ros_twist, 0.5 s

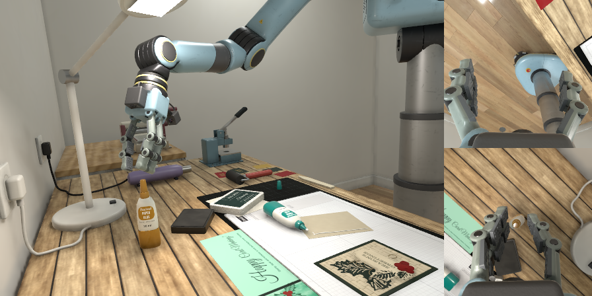R 536 -559 160, 47 1 -88, 0 -100 -1, 28. L 501 241 210, 0 0 -100, 0 -100 0, 104. Camera 983 -208 287, -91 -37 -19, -36 93 -7

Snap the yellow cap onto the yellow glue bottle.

right_twist: {linear: {x: 0.018, y: -0.005, z: 0.001}, angular: {x: -0.01, y: 0.08, z: 0.00}}
right_gripper: {position: 0.028}
left_twist: {linear: {x: 0.000, y: 0.000, z: 0.000}, angular: {x: 0.00, y: 0.00, z: 0.00}}
left_gripper: {position: 0.104}
